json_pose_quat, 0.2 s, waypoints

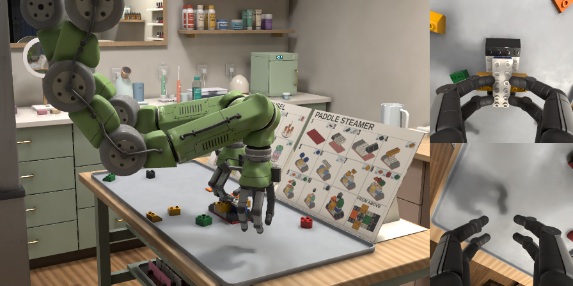R 416 -293 899, 0 0 -100, 79 61 0, 42, tips 18 -29 146, 18 29 146, -18 29 147, -18 -29 146. L 491 -65 876, -2 -1 -100, 100 2 -2, 21, tips 18 19 130, 18 -18 130, -18 -19 131, -18 19 130. Base. Camera -249 -1289 1348, 47 85 -21, 87 -49 0
{"right": {"position": [0.416, -0.293, 0.899], "rotation": [0.001, -0.441, -0.897, 0.002], "gripper": 0.042, "thumb": [0.018, -0.029, 0.146], "index": [0.018, 0.029, 0.146], "middle": [-0.018, 0.029, 0.147], "ring": [-0.018, -0.029, 0.146]}, "left": {"position": [0.491, -0.065, 0.876], "rotation": [0.003, -0.699, -0.715, 0.010], "gripper": 0.021, "thumb": [0.018, 0.019, 0.130], "index": [0.018, -0.018, 0.130], "middle": [-0.018, -0.019, 0.131], "ring": [-0.018, 0.019, 0.130]}, "base": [0.000, 0.000, 0.000]}

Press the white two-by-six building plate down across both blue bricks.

{"right": {"position": [0.405, -0.260, 0.901], "rotation": [0.001, -0.393, -0.920, 0.002], "thumb": [0.018, -0.030, 0.146], "index": [0.018, 0.030, 0.146], "middle": [-0.018, 0.028, 0.146], "ring": [-0.018, -0.029, 0.147]}, "left": {"position": [0.492, -0.052, 0.887], "rotation": [0.004, -0.703, -0.711, 0.010], "gripper": 0.032, "thumb": [0.018, 0.024, 0.130], "index": [0.018, -0.024, 0.130], "middle": [-0.018, -0.024, 0.131], "ring": [-0.018, 0.024, 0.130]}}
